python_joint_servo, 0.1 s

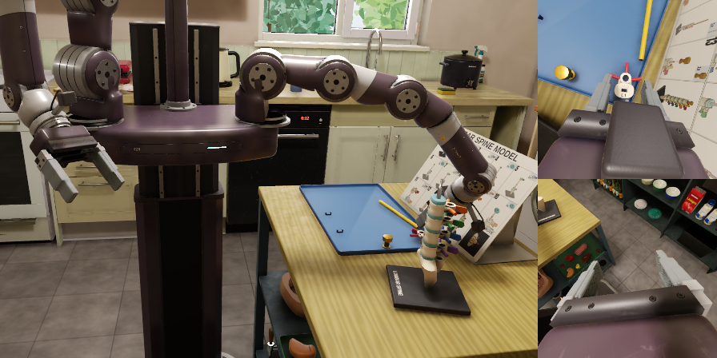R joints 41 -9 53 136 97 52 -10, 298 -163 303, 58 53 -62, 74 -65 13, 94. L joints 73 91 -1 49 143 -64 -42, 82 671 72, -59 -9 -80, -14 99 0, 54. Torso joints 844. Base. Camera 1101 -48 627, -90 23 -36, 22 97 4
right.servo_j([0.712, -0.150, 0.926, 2.374, 1.692, 0.902, -0.179])
right.gripper.move(0.094)
left.servo_j([1.273, 1.581, -0.021, 0.859, 2.501, -1.121, -0.726])
left.gripper.move(0.054)
torso.move(0.844)
base.move(0.000, 0.000, 0.000)

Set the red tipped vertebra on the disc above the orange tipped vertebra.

left.servo_j([1.272, 1.673, -0.039, 0.770, 2.501, -1.131, -0.741])
